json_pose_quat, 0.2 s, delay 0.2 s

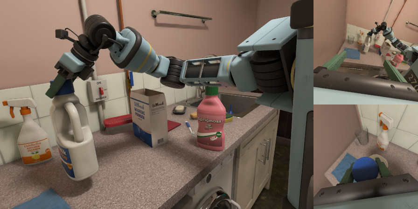R 508 -543 313, 65 -27 -71, -38 -93 0, 56. L 408 95 393, 21 -96 -19, -97 -22 7, 110. Camera 433 37 400, -35 -89 -28, -92 38 -6
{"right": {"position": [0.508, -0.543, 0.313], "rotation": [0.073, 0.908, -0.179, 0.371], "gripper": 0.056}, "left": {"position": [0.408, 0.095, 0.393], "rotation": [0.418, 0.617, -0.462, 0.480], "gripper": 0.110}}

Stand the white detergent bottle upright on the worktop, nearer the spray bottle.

{"right": {"position": [0.526, -0.596, 0.309], "rotation": [0.057, 0.913, -0.140, 0.378], "gripper": 0.047}, "left": {"position": [0.407, 0.097, 0.393], "rotation": [0.418, 0.617, -0.462, 0.481]}}
